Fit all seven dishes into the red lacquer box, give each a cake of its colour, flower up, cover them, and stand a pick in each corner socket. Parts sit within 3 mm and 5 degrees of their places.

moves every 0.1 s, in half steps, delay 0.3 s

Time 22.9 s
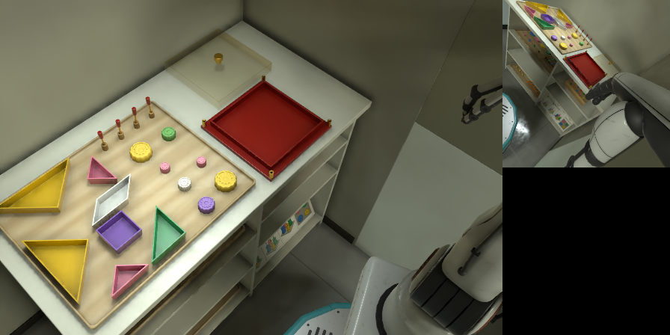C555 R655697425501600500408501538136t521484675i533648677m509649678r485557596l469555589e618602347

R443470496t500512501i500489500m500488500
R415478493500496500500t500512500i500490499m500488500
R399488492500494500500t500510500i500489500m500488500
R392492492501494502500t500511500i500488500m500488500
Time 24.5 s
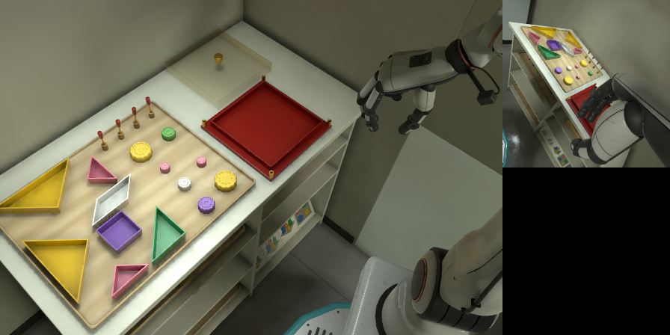C555 R580692420501600499403501526034t522534677i534588678m509592678r486557594l470556585e594596320

R393500494502494506500t500507498i499494499m500496498r500500498l501500499
R393498494502494506500t500502500i500499500m500498500r499500500l501500500
R395498493t500505499i500498499m500498499r499500500
R393498494502496503500t501513496i499495498m500495498r500501497l500500497
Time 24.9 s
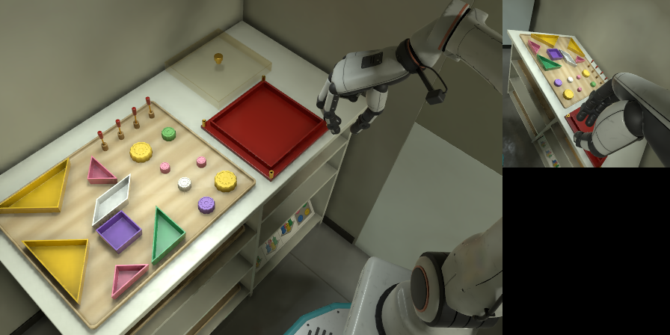C555 R560692418501600500403501522018t522545677i534584678m509586678r486557594l470556585e595596318

R393498494502494503500t499500500i500501500m501500500r501500500l500499500
R392498492502494506500t500504499i500499500m500498500r500500499l500500499
R393500494502496506500t499494503i501504502m500503502r500500502l500500502
R396500494501496504500i501503501m500502501
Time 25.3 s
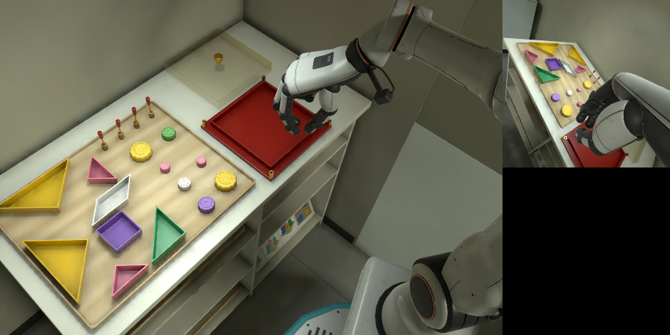C555 R534692416500600500402500518003t522555674i533579677m509580676r486557592l470556583e596596322

R395498493501494504500
R395498493t500499500i500501500
R393498494502496506500
R393500494502494506500
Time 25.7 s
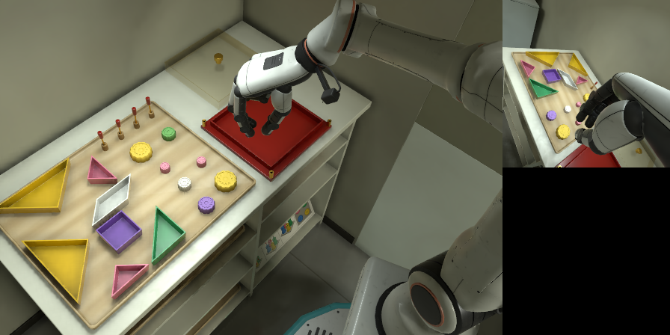C555 R510692415499600500401500514013t521550677i534584678m509583678r486557594l469556585e592596330

R396500494501494504500
R393498494502496503500
R393498494502496503500
R393498494502494506500
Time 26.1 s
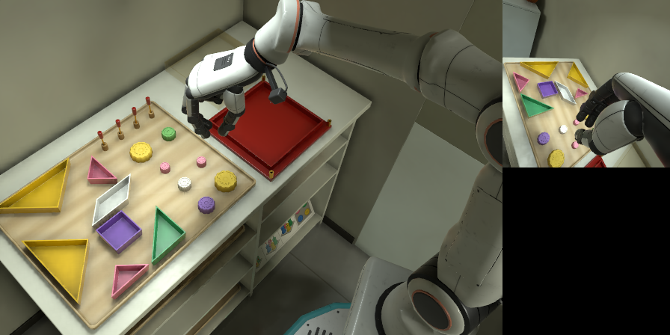C555 R490692413499600500401499510013t521549677i534584678m509583678r486557594l469556585e586597336

R395500495501494504500
R396500494501496504500
R393500494501496504500
R393498494502494506500
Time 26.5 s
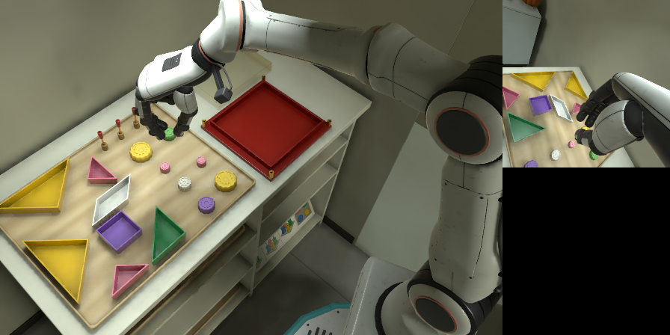C555 R464692412498600500400498506013t521549677i534584678m509583678r486557594l469556585e572602347

R395498493502494506500
R395498493501496504500
R396502494501496504500
R396508494501496504500
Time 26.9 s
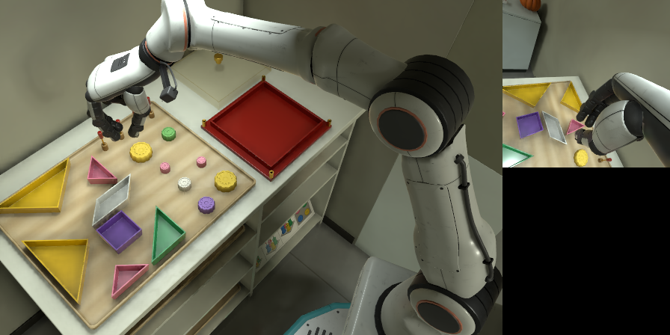C555 R441692410497600500400497502013t521549677i534584678m509583678r486557594l469556585e557610353

R422508496501496504500
R467504498
hold
R504496502
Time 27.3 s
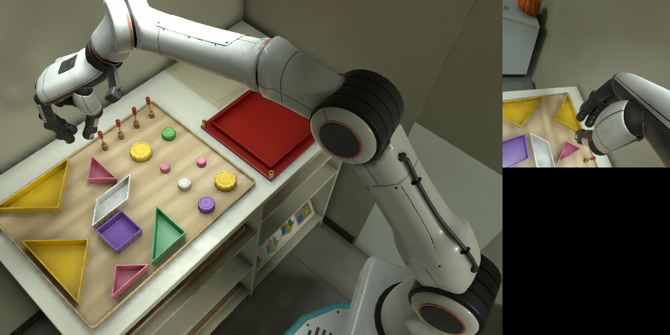C555 R421693408497600500400497499013t521549677i534584678m509583678r486557594l469556585e545620358

hold
R478516500
R444540497501498502500
R433568495500496500500
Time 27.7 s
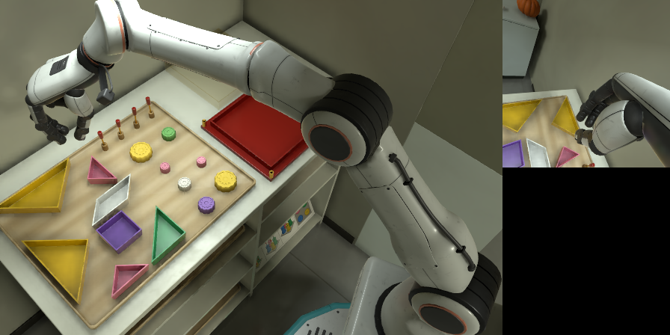C555 R419693408496600500400496498013t521549677i534584678m509583678r486557594l469556585e542622359

R449588497
R474596498
R492596498501500504500
R500584500
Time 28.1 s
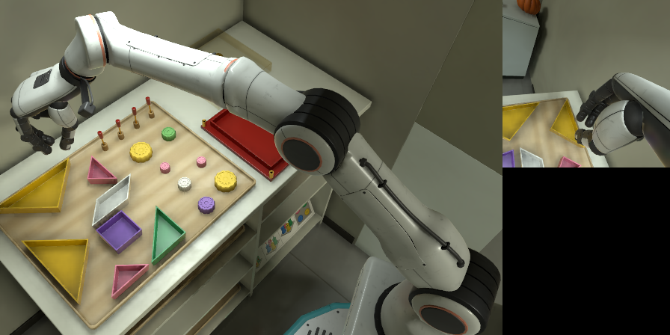C555 R407706408497600500400497496013t521549677i534584678m509583678r486557594l469556585e532635362

R503564501
R503536501
R502514499
R502500499
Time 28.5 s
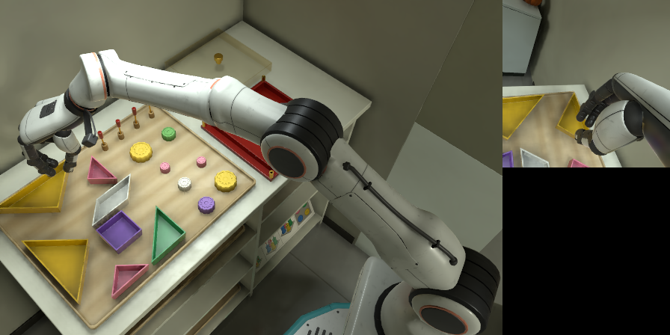C555 R406725408495600500400495496013t521549677i534584678m509583678r486557594l469556585e529640363

hold
hold
hold
hold
R504496499
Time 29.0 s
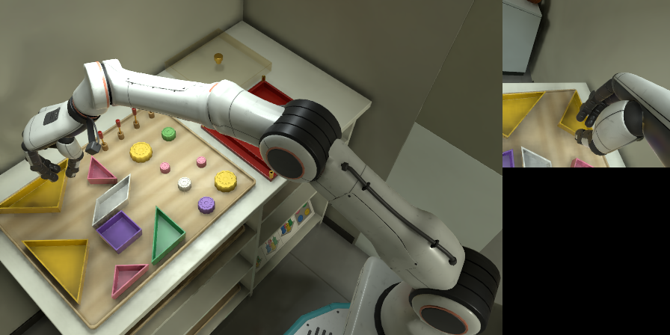C555 R405727407495600500400495496013t521549677i534584678m509583678r486557594l469556585e529640363

hold
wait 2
B500498500
B501489500
B503474500
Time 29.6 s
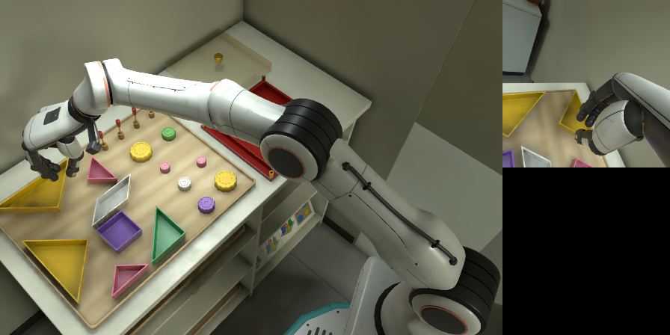C555 R406726407495600500400495496013t521549677i534584678m509583678r486557594l469556585e529640363

B504461500
R505498507 B504455500
B504459500
B503472500
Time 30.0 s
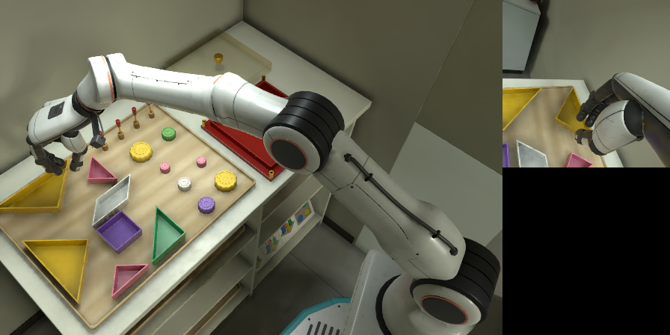C555 R408726414495600500400495496013t521549677i534584678m509583678r486557594l469556585e531640368

B501489500
hold
hold
hold
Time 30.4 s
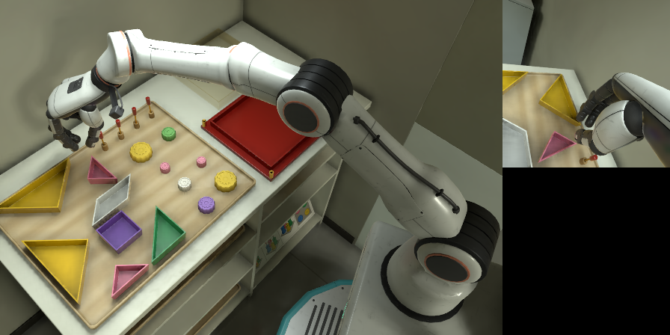C555 R413726430495600499400495496013t521549677i534584678m509583678r486557594l469556585e536640385

hold
hold
hold
R502494499
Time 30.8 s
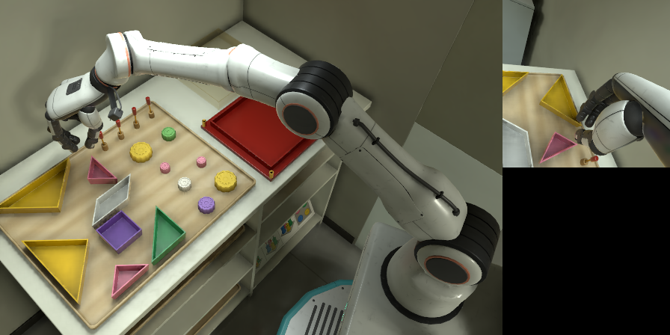C555 R412726429495600500400495496013t521549677i534584678m509583678r486557594l469556585e536640384

R499476498501500502500
R493468497
R493510497501500502500
R495568496501500502500
R498598497
